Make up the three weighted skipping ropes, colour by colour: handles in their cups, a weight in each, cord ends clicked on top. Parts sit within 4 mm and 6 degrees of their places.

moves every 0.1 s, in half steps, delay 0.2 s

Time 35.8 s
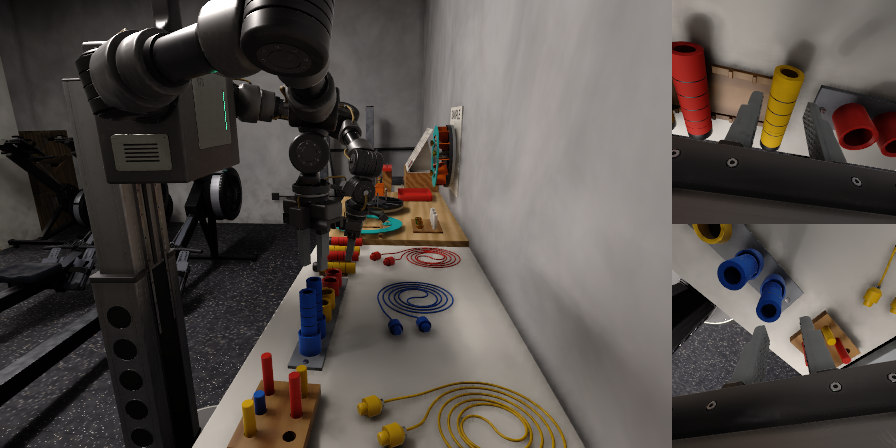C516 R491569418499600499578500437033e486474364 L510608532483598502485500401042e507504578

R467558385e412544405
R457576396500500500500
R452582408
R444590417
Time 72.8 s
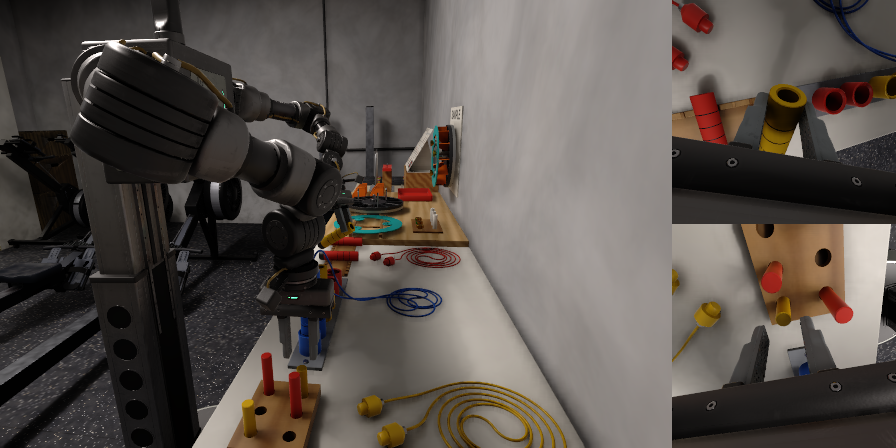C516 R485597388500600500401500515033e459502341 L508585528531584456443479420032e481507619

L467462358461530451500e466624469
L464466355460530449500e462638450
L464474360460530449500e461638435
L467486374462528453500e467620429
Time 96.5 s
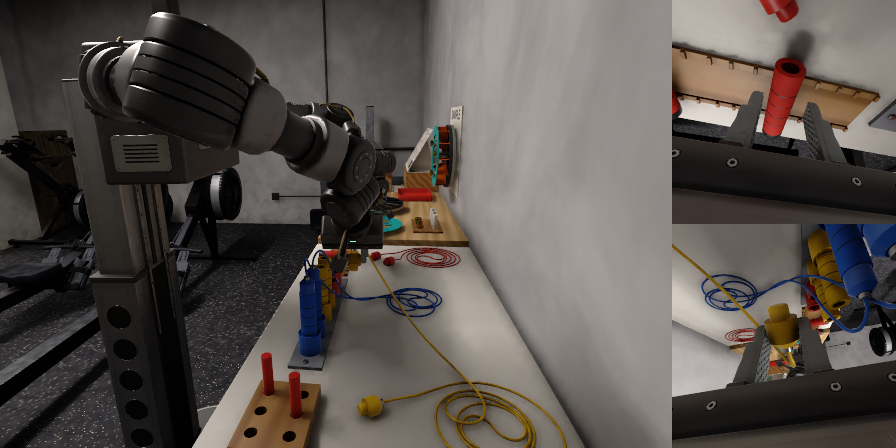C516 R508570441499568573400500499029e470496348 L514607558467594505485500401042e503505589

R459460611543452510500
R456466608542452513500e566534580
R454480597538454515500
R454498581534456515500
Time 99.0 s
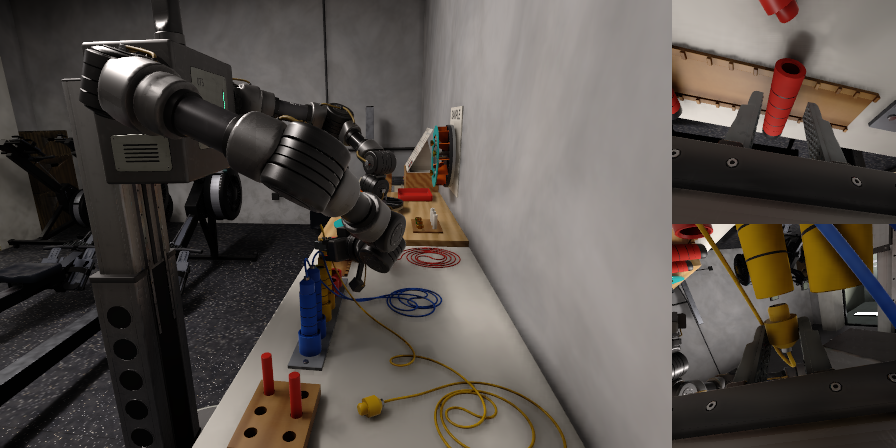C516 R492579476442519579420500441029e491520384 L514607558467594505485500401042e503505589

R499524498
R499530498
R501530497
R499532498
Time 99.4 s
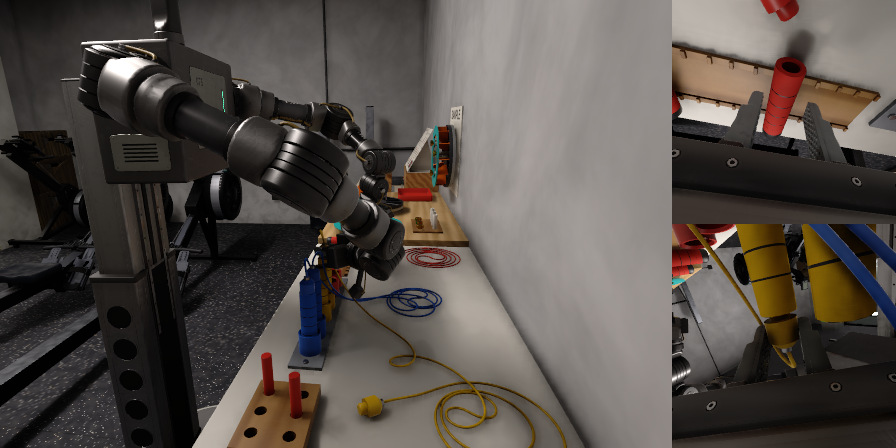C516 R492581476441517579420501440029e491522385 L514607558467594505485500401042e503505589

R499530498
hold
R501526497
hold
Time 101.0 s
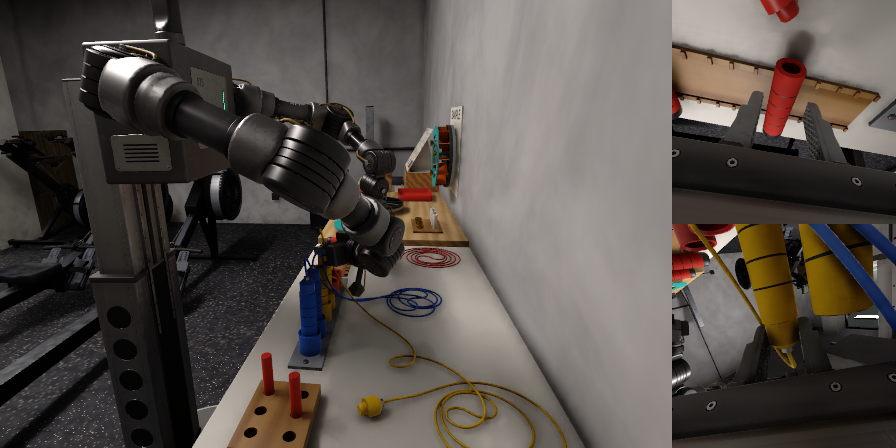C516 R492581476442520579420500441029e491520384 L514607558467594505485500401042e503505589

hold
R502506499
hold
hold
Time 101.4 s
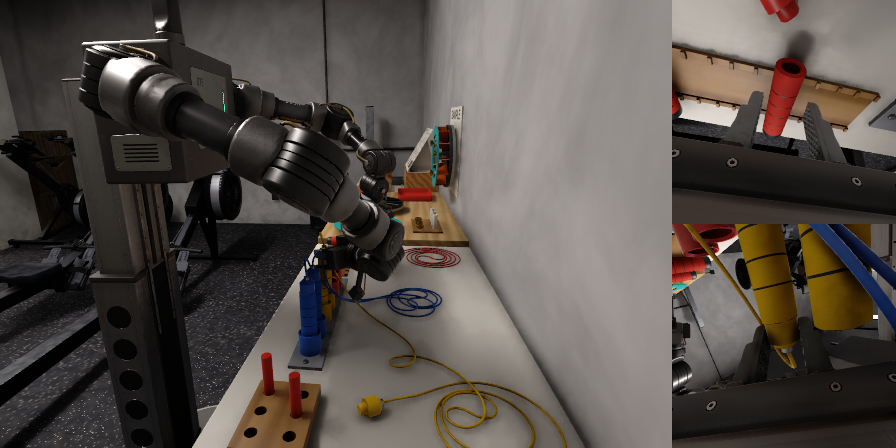C516 R492583476442521579420500441044e491521385 L514607558467594505485500401042e503505589

hold
R501498497
R512494481
R529486465500502500500
R545482463494510497500
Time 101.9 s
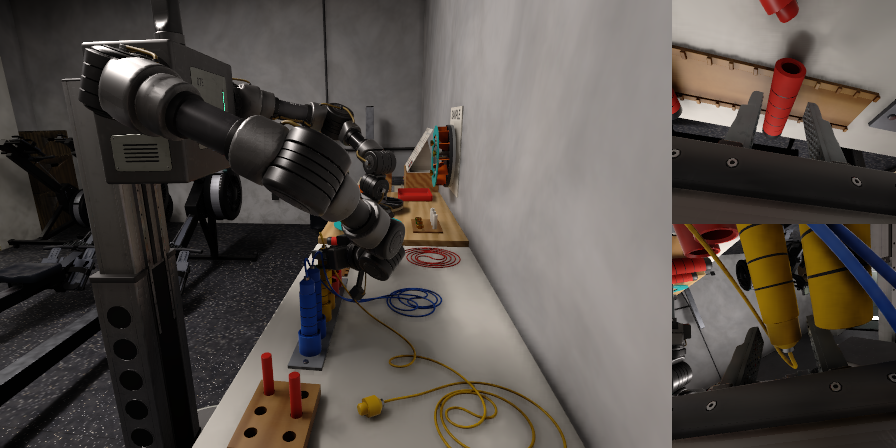C516 R492582476442521579420500441046e491520384 L514607558467594505485500401042e503505589

R557480467485518490500
R569482463475530484500
R576486452466538480500
R576494439461544483500
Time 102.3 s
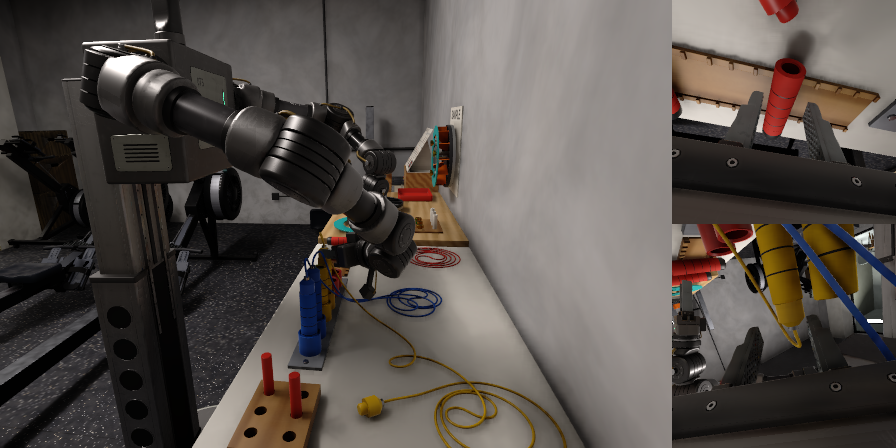C516 R502579469450529582415500448046e490513377 L514607558467594505485500401042e503505589

R573498431459544484500
R566508421456546488500
R559512418456544491500
R554518412456546495500
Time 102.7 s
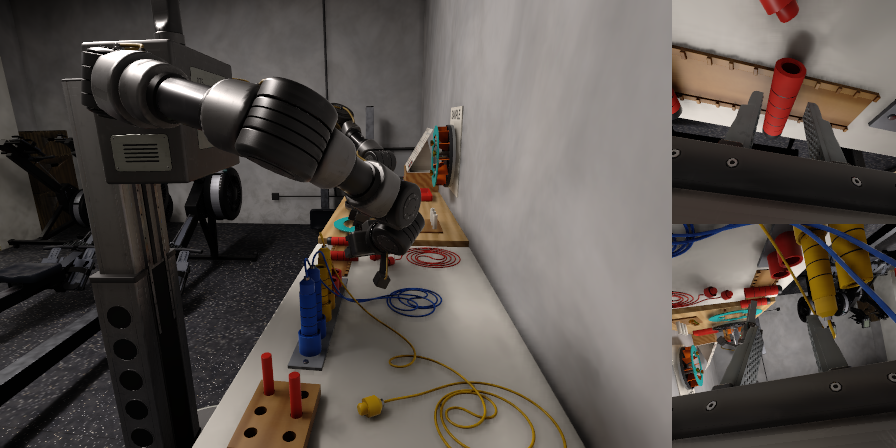C516 R517578456479555581403500475046e485503365 L514607558467594505485500401042e503505589

R548522411455546498500
R540526408455544502500
R536526406456544504500
R528528404457544509500
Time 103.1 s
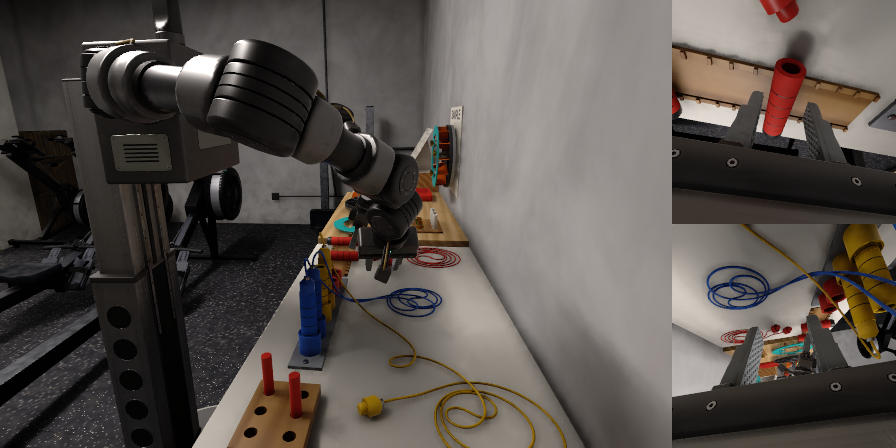C516 R527582438504578563400499507046e482496359 L514607558467594505485500401042e503505589

R523532402456544511500
R515536402456544516500
R509536403458544519500
R501540405460546523500
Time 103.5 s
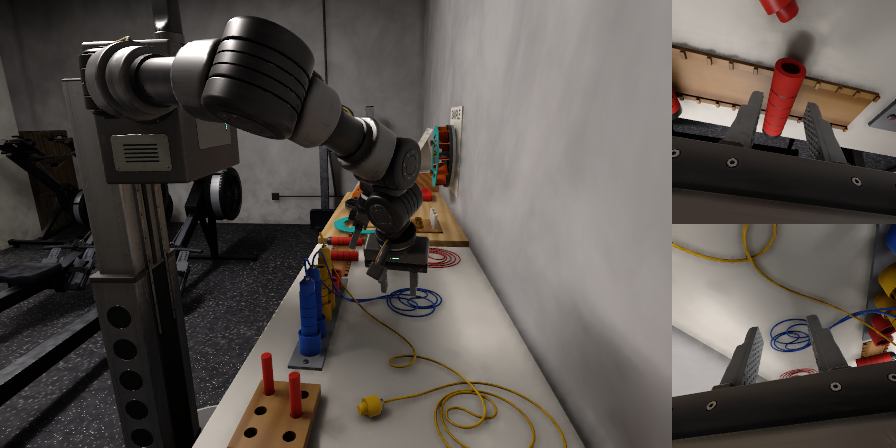C516 R532588419513593534407500537046e483492360 L514607558467594505485500401042e503505589

R493540407463544523500
R482544411463544528500
R472546415465544531500
R459550424469546534500
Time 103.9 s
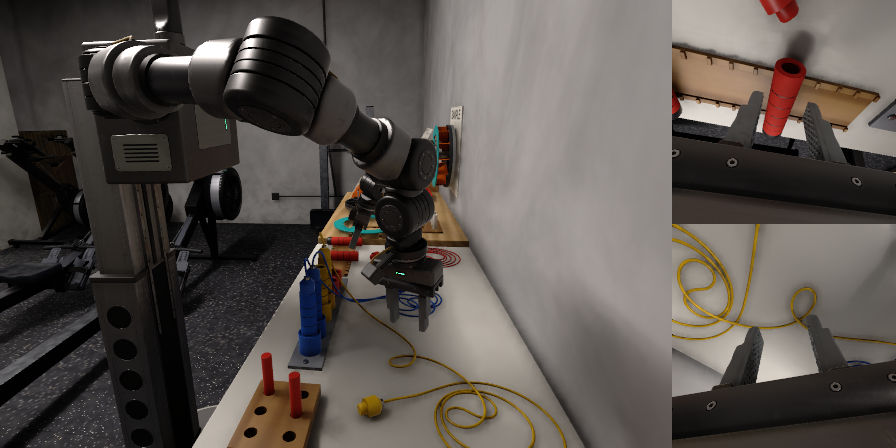C516 R532595399504600506423500564046e488493367 L514607558467594505485500401042e503505589

R447550436471544535500
R439544457476542534500
R440534475481536531500
R451524491486528524500
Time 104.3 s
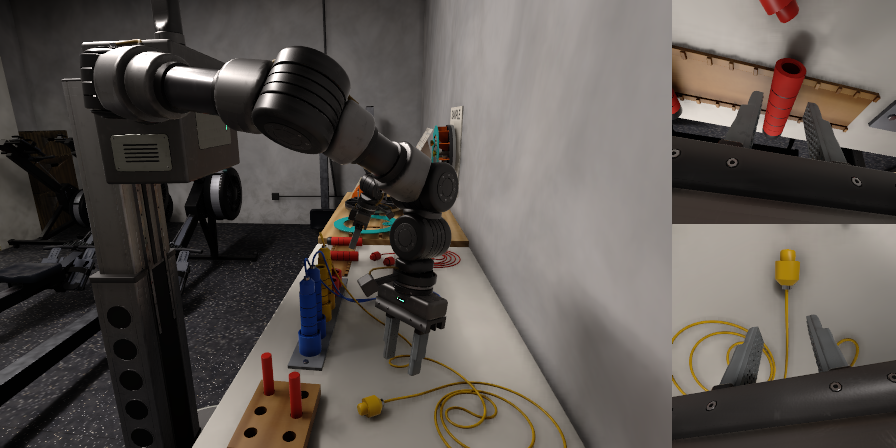C516 R524605385480597487446500584046e493502377 L514607558467594505485500401042e503505589

R465516499491518517500
R483506503
R493502499499502503500
hold
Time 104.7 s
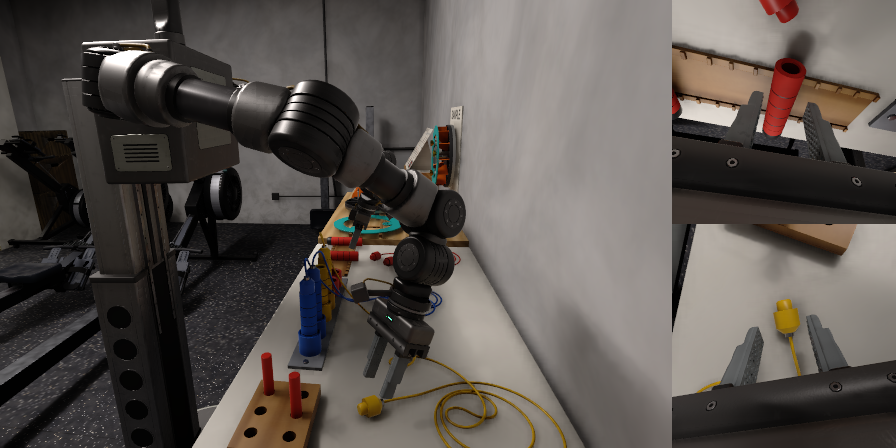C516 R515609383463592484462500592046e495507383 L514607558467594505485500401042e503505589

hold
hold
R498524501
R498546501
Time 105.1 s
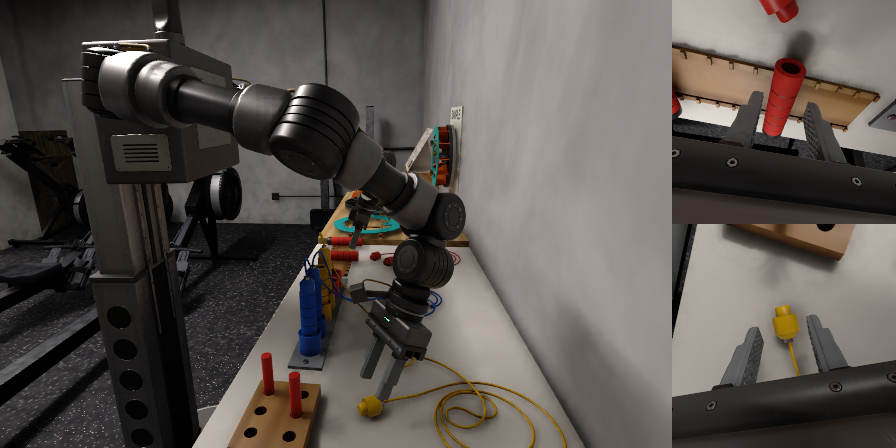C516 R515609383463591485462500593046e495508383 L514607558467594505485500401042e503505589

R498556501
R502544499500500500460
R500526500500500500460
R500510500500500500460
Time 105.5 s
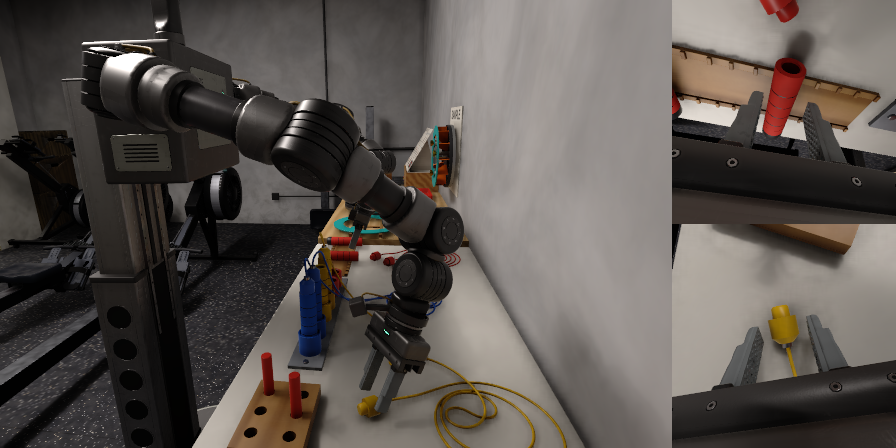C516 R515618383462591485462500593046e495515388 L514607558467594505485500401042e503505589

R500502500500500500470
R500498500
R500486500
R503470501
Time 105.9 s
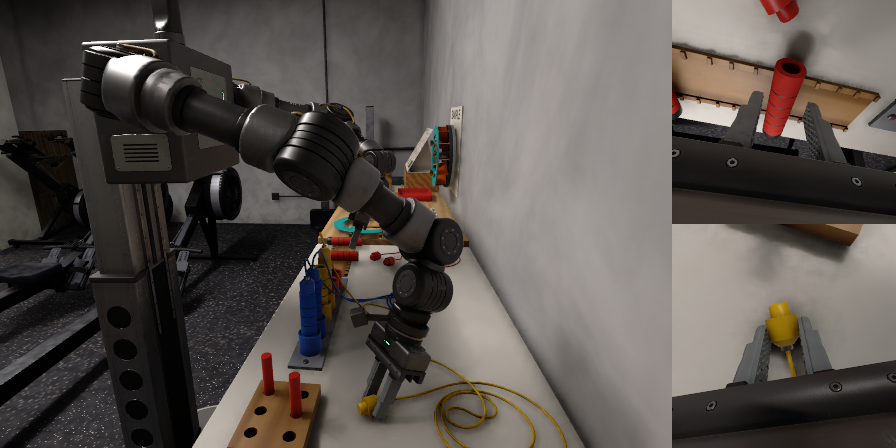C516 R515620383462591484462500593029e495516389 L514607559467594505485500401042e503505589

R515458505503490494500
R527452515507480484500
R531448531514466476500e492430442
R527444547519456473500
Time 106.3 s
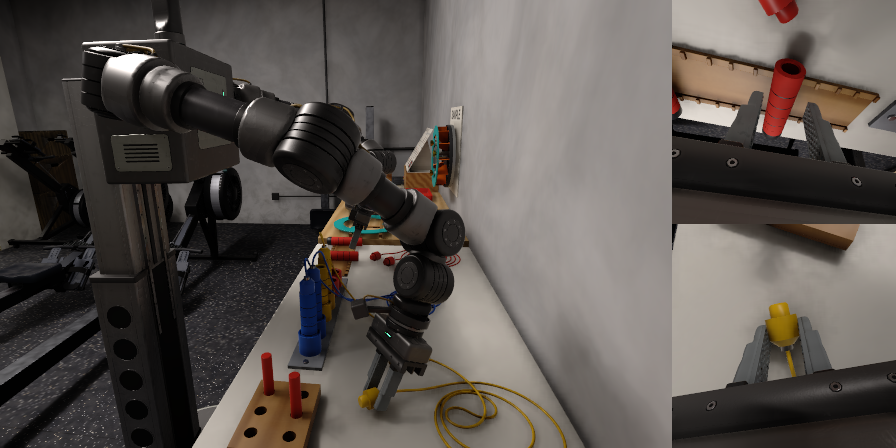C516 R517614384465592484458500591029e495509383 L514607558467594505485500401042e503505589

R517442559524450470500
R510442566527448471500
R500446569529450474500
R498448573533450477500
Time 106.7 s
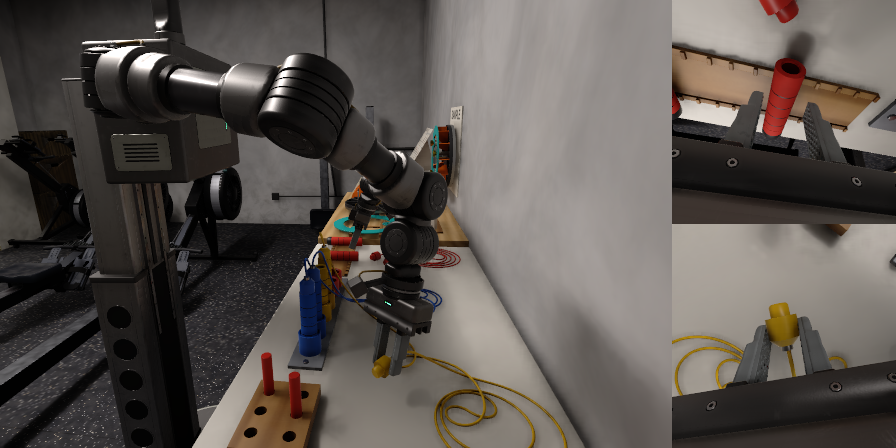C516 R521603393489599490433500574029e490495370 L514607558467594505485500401042e503505589

R492450576534448479500
R489450578536448482500
R483452576538448485500
R480452578540448489500
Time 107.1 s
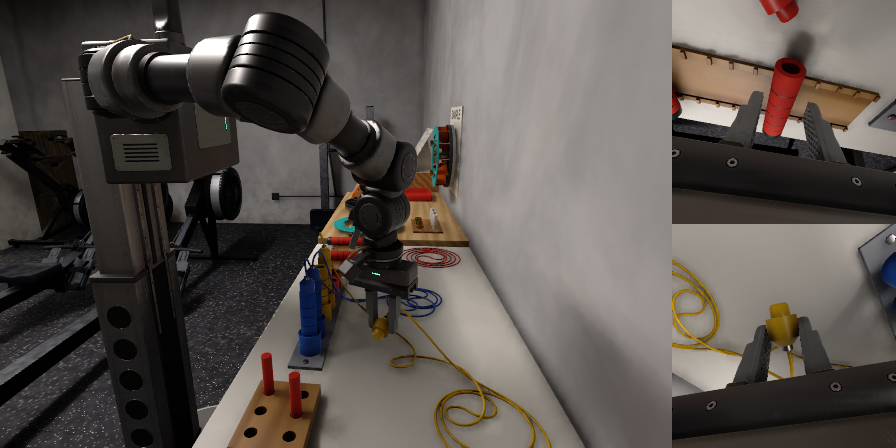C516 R521592408505599510411500545029e483490360 L514607558467594505485500401042e503505589

R477454577539450492500
R474452579539450496500
R470454577539448501500e501500497
R468456578540448502500e505496509
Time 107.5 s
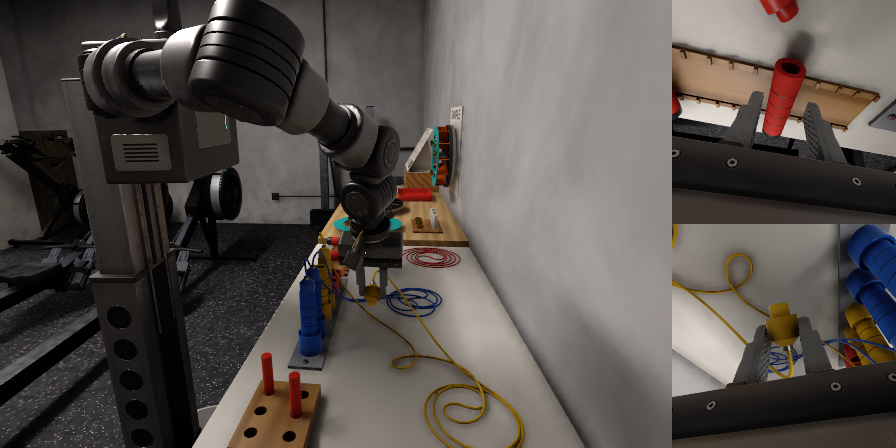C516 R517582423504593537401500512029e479489355 L514607558467594505485500401042e503505589

R465458575540450505500e516500516
R460458576538450511500e527508528
R455458574537448513500
R452462573537448516500
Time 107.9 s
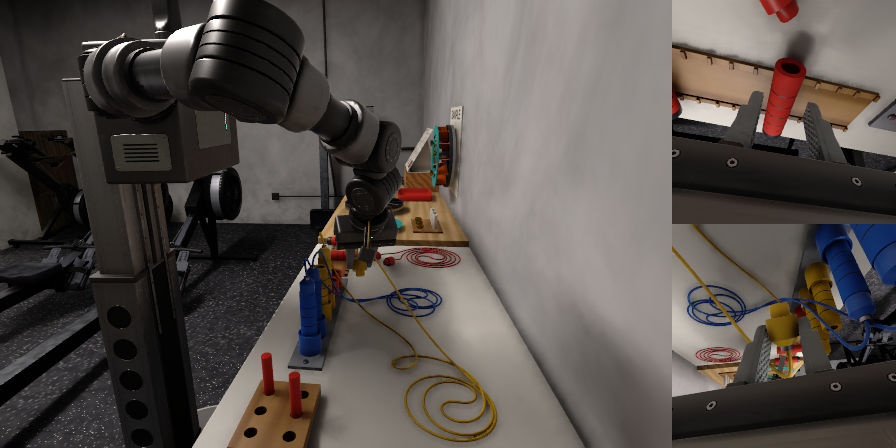C516 R510574439486579559403500476029e481489358 L514607558467594505485500401042e503505589

R449466568534450520500
R443470565533450522500
R443480553529452523500
R445490541524458521500
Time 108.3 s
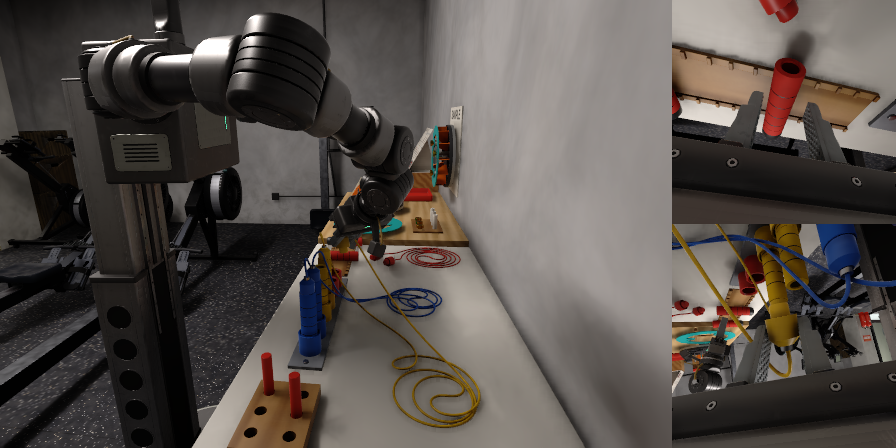C516 R501566453455560566418500443029e490492369 L514607558467594505485500401042e503505589

R458498524517468518500
R469502511511480512500
R485504502506490506500
hold
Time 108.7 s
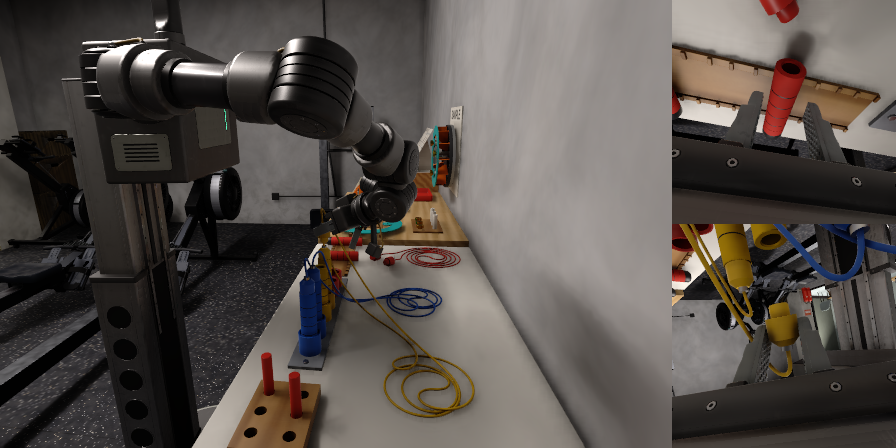C516 R491564460431543559435500424029e496495381 L514607559467594505485500401042e503505589

hold
hold
hold
hold
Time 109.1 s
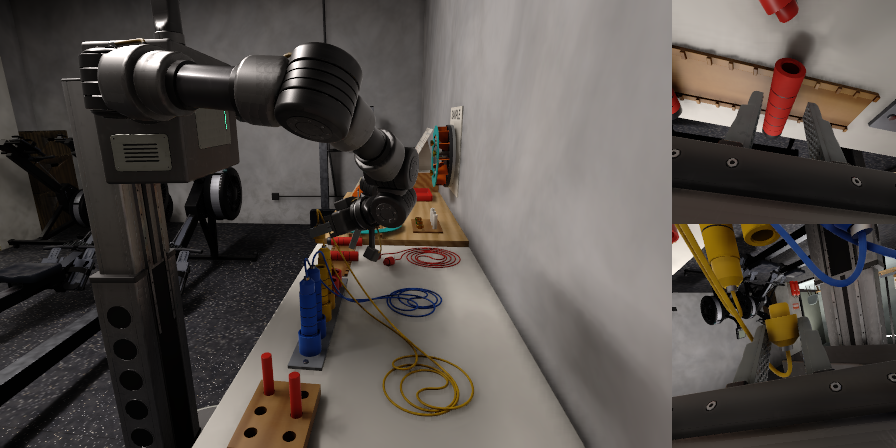C516 R490565460429541557437500422029e497495382 L514607558467594505485500401042e503505589

R498524501
R498548501
R498568501
R503568501
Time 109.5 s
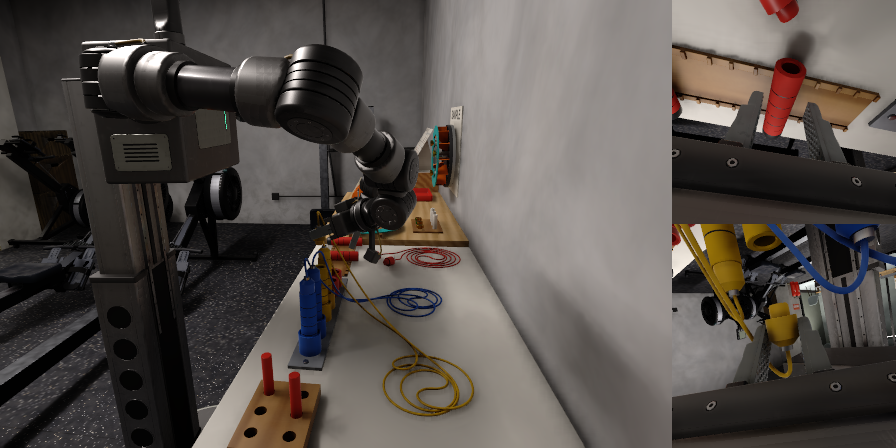C516 R490569461429540557437500422029e497498384 L514607558467594505485500401042e503505589

R500554500
R500534500
R500522500
R497520499
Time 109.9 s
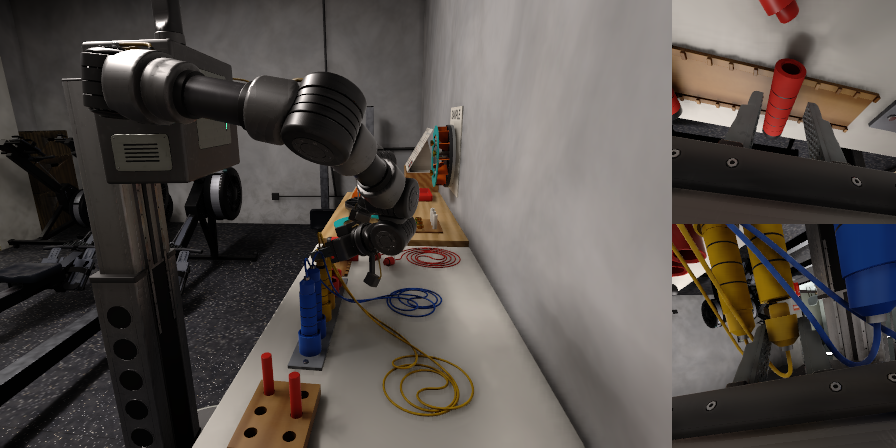C516 R490580461429540557437500422029e498504388 L514607558467594505485500401042e503505589

R499524498
R500524500
R500528500
R499526498
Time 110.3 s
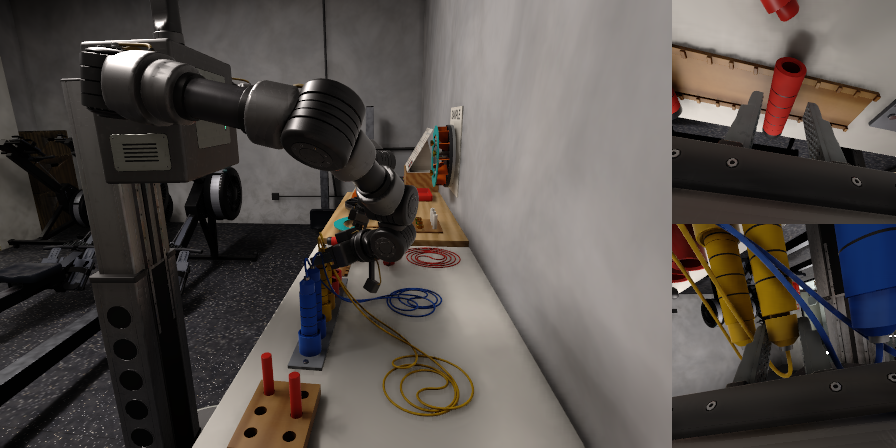C516 R490583461428539558437500422029e498506390 L514607558467594505485500401042e503505589

R499526498
hold
R502526499495500496500
hold
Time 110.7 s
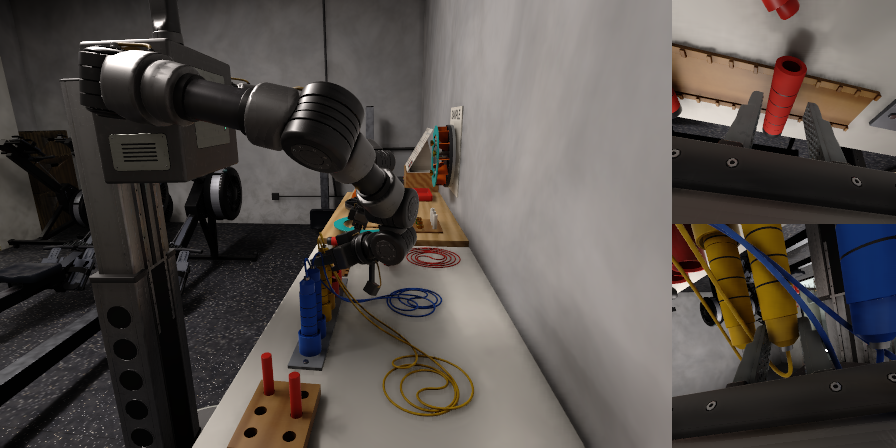C516 R490583461428538558438500422029e498507391 L514607558467594505485500401042e503505589

R499526498
hold
R499520498
R501510497
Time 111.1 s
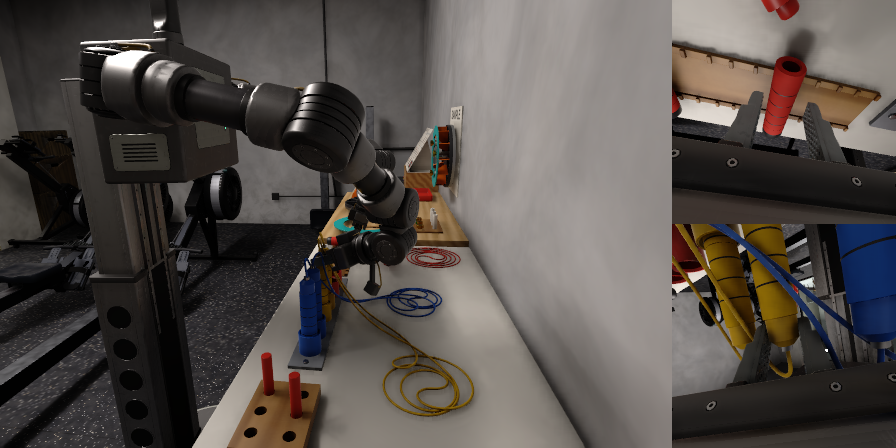C516 R490583461427538557438500421029e498507391 L514607558467594505485500401042e503505589

R501500497
R501492497494500494500
R501486497494500494500
hold
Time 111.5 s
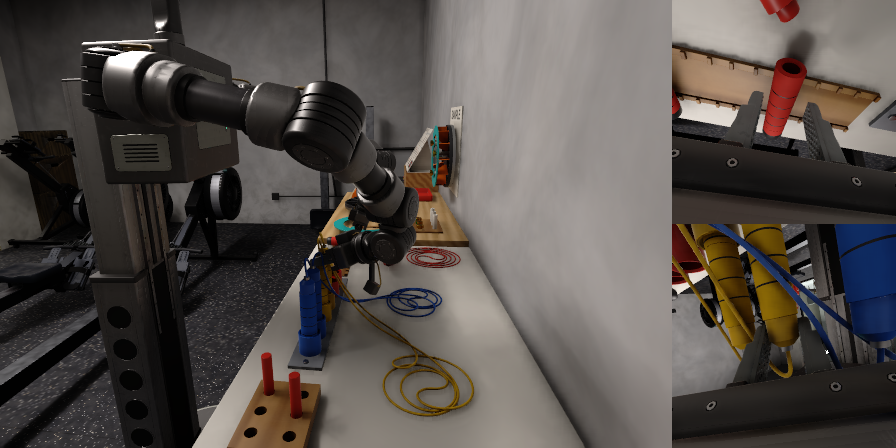C516 R490583461428541557438500422029e498506389 L514607558467594505485500401042e503505589

R502494499
hold
hold
R502500499500500500504 L500526500
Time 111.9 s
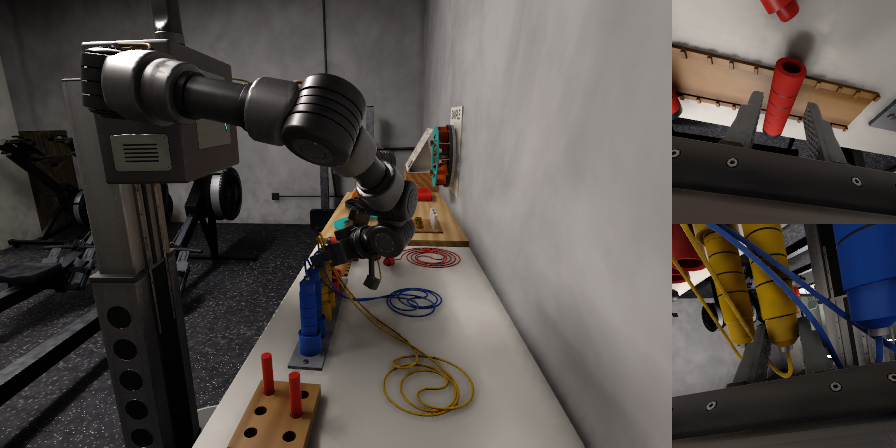C516 R490581461429542556438500422029e498504389 L514607558467594505485500401042e503505589

L499548498
R500508500 L497558499
R500514500499500498517 L502548499500500500495
L500530500
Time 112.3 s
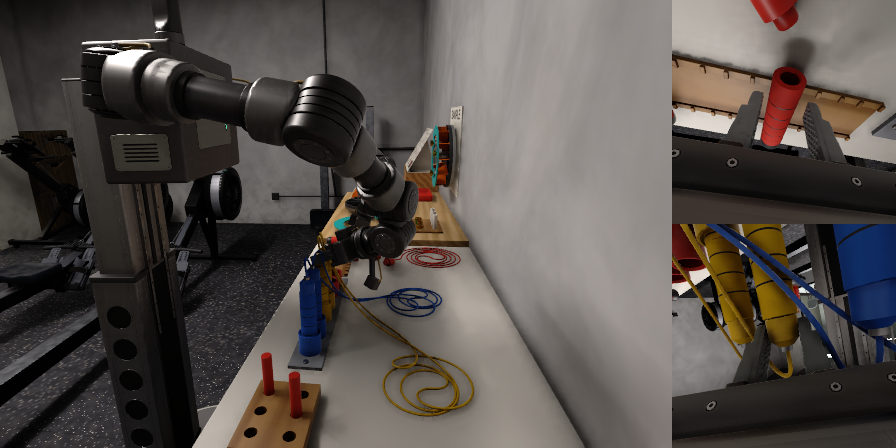C516 R490581461429542556438500422029e498504389 L514614558466594505485500401042e503510586

R499506498 L500512500500500500495
L500500500500500500495
L500498500500500500495
hold
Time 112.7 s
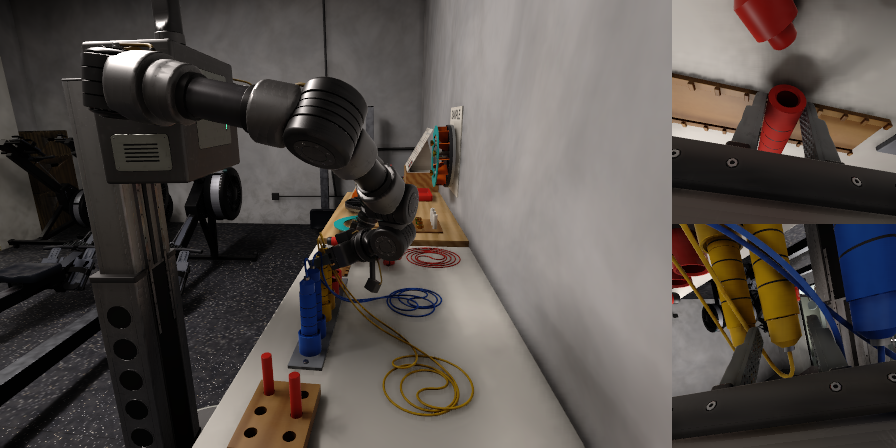C516 R490583460429542556438500422046e498505389 L514618558466594505485500401033e503512584

R503498498 L500496500500500500495
R516488488 L500484500500500500495
R530474476497502499500 L499468498499502498504
R528446468493504495500 L497450486492506491500
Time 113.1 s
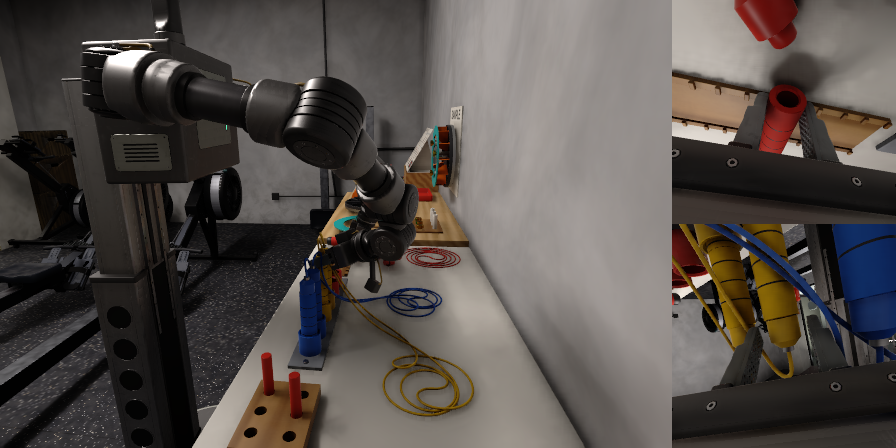C516 R491582460429542556438500422046e498504389 L514617558466594505485500401033e503512585

R516422463484508488500 L490442471485512481500
R500412443473512481500 L484436452475520468500
R484420415465518474495 L477434435466528457500
R466446391462520469500 L473436421462530453500e455474579
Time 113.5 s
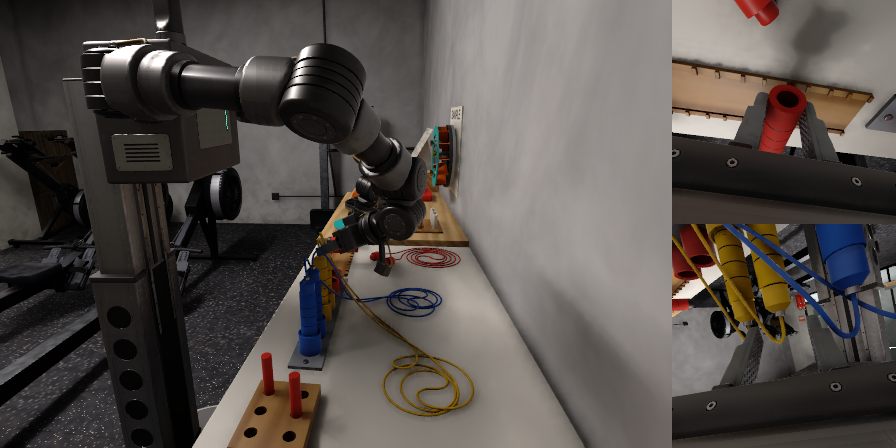C516 R495569452435553555434496425046e496490379 L513606553478598499477494403032e500504596

R456476378460520470500 L472440415460530454500e453490568
R450506372461520472495 L471444408460532454500e455506558
R448528373461518472500 L469448409459532452500e451522551
R446546377458518471497e412510414 L469450405461532451500
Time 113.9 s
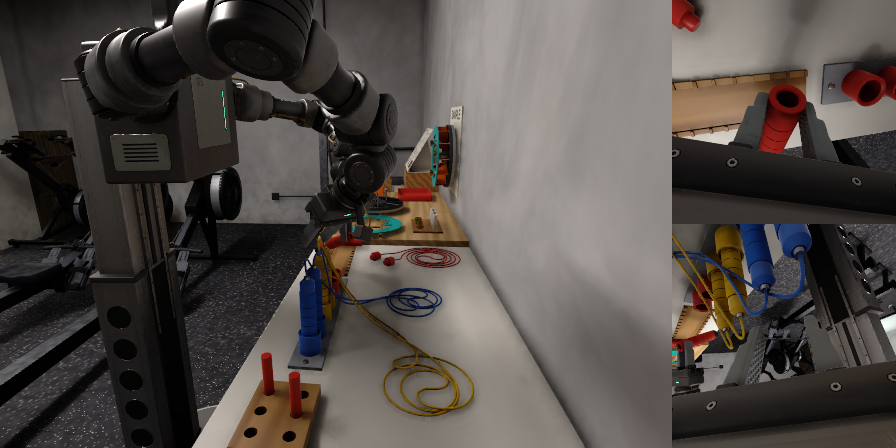C516 R487563429457578545422493437036e479475357 L507594537507596474452481414032e491501610

R446556381458520471500e416534428 L467450406461530451500
R446574386458520471500e423550438 L467450401459532452500
R453584393460520470500e435554454 L469454400459532452500
R463588415462518473500 L471456401461532451500
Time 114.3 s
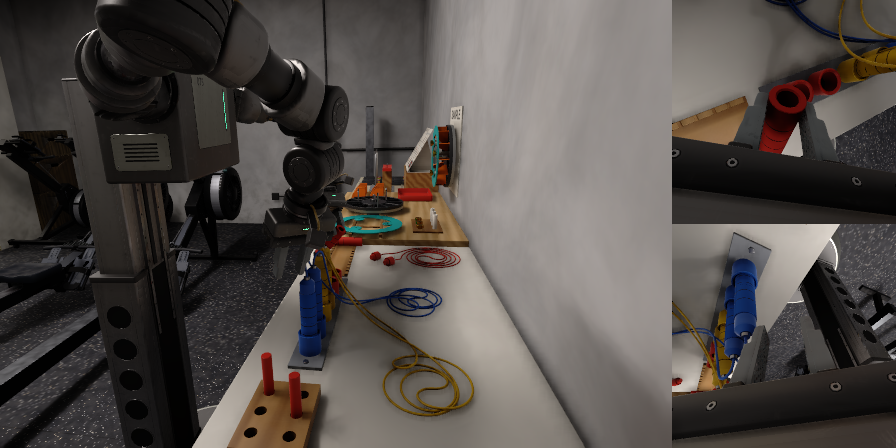C516 R476573405479595525413494451033e462479341 L501584518528579446429480433032e482510617

R476584438466516476500 L474462402461530451500
R488568463474512483500e504552502 L483472409462528453500
R496546481481508488500 L493486423465526458500
R499526494 L504500447475520468500
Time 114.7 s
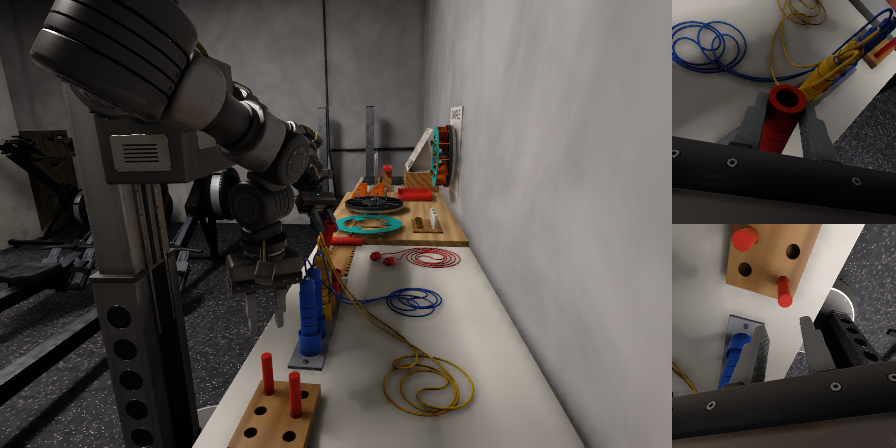C516 R471589392497600504407499462033e457490338 L496576499536551422412491453032e472529617

R499510498 L509508467483512478500
L508510486491506489500
hold
hold
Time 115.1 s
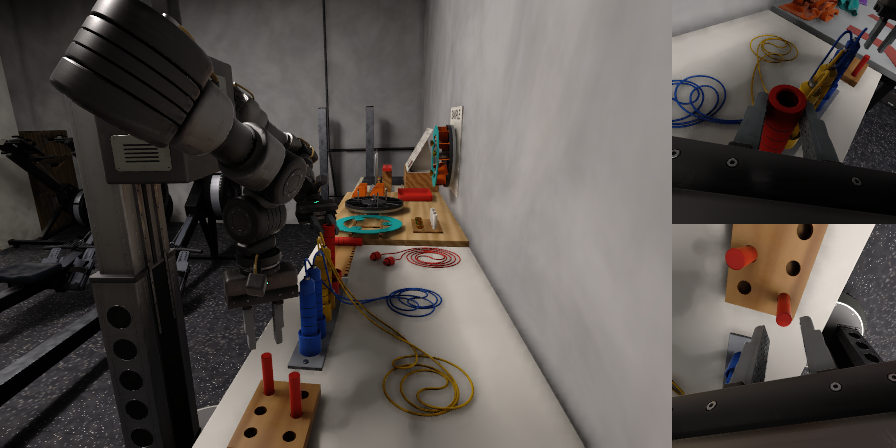C516 R470593390500600500407500464033e458493339 L497576491535534413407500463032e469537613

hold
hold
L500508500
L500518500
L498528501e501506493
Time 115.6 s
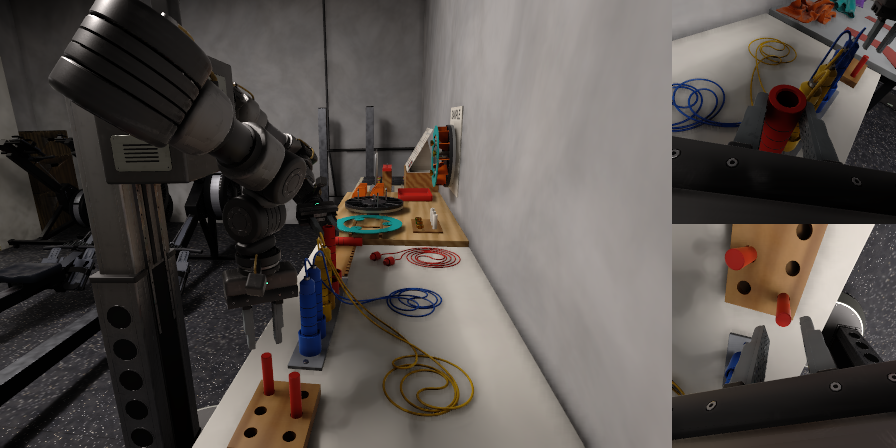C516 R470593391500600500407500464033e458493339 L497576491535534413407500463032e469537613

L498532501e501508493
L500536500e498512492
L500536500501500502500e492516491
L500536500
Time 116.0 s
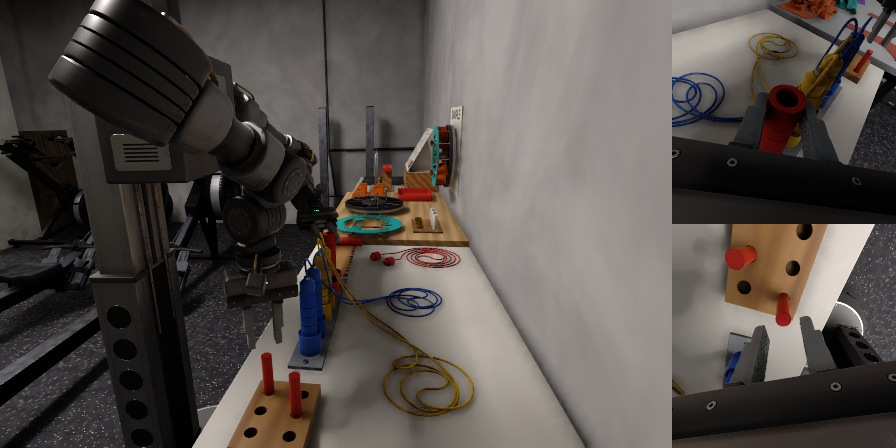C516 R470593391500600500407500464033e458493339 L497583491534534413407500463032e469539612

L500534500
L498530501
L500522500
hold
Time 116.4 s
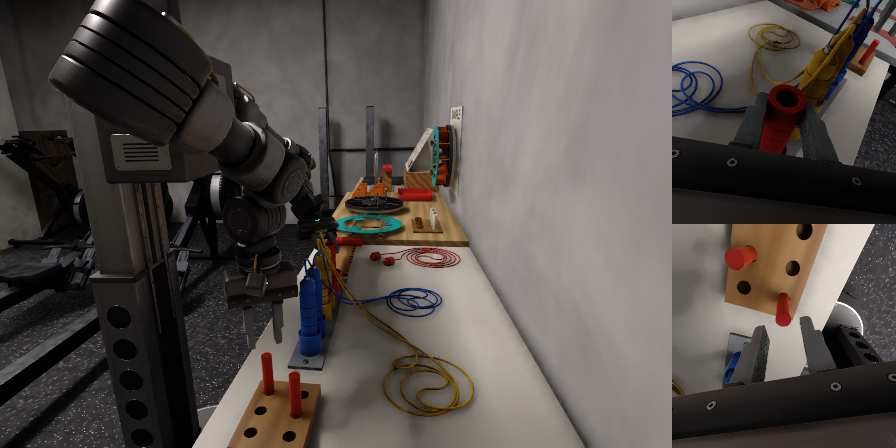C516 R470593391500600500407500464033e458492339 L497590491534535413407500463032e467542610

L500504500
hold
hold
L500500500500500500510
hold
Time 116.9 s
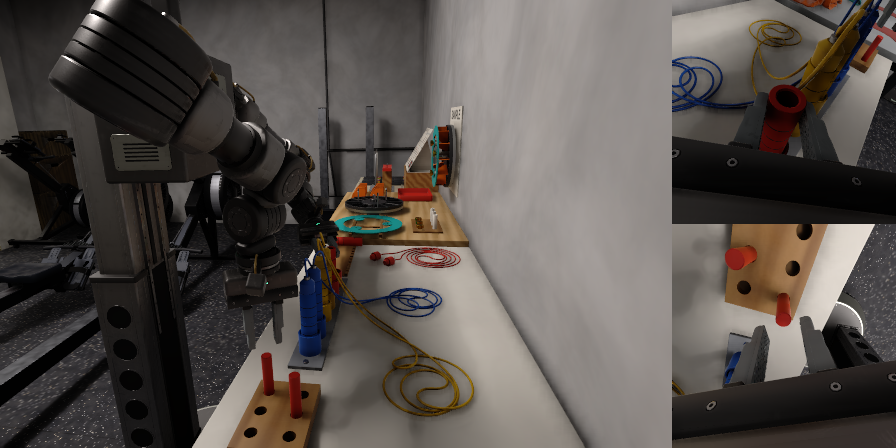C516 R470593391500600500407500464033e458492339 L497591491534535413407500463032e467543610

hold
hold
L495490512
L487474530
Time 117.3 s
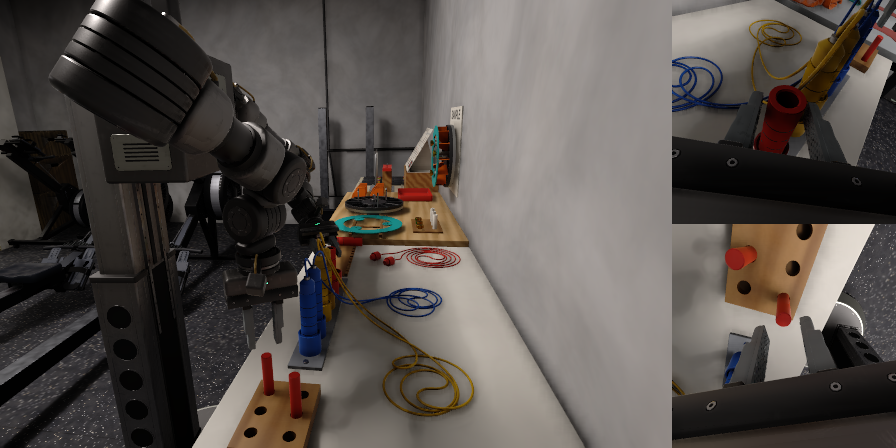C516 R470593391500600500407500464033e458492339 L497591491534535413407500463042e467543610

L488464555505496504500
L495462576509490511500
L511472597517484522500
L525490617526476534500e491404565
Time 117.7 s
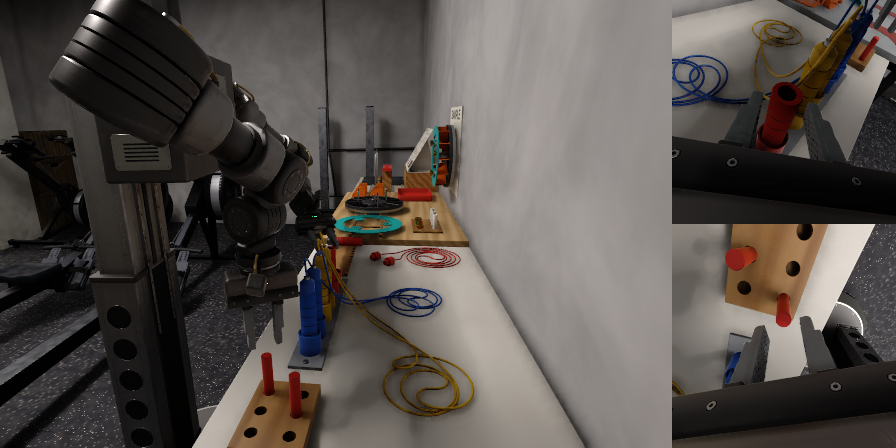C516 R470593391500600500407500464033e458492339 L495585501536539415408498460042e463535618

L536506632533470541500e495398556
L537518638534468543500e495404544
L538524640534466543500
L538530640535466545500
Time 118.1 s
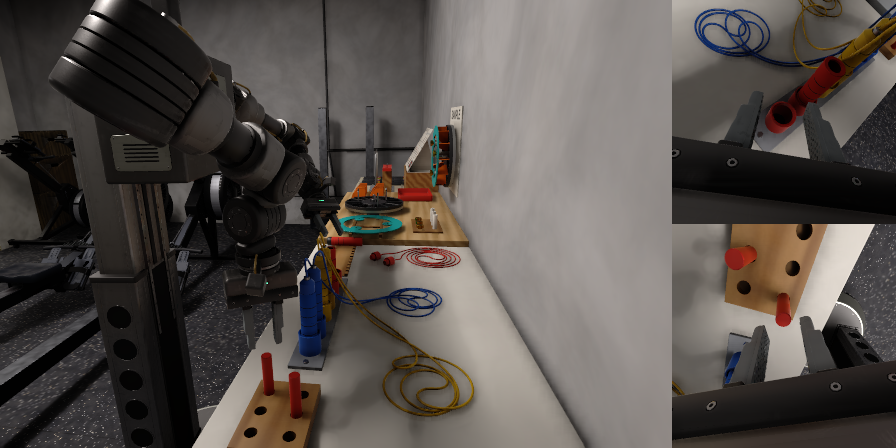C516 R470593391500600500407500464033e458493339 L500585522537560429417487445042e462521628

L539532637536468544500
L541534640536468544500
L540536639537466545500
L536538636535466545500e547472478
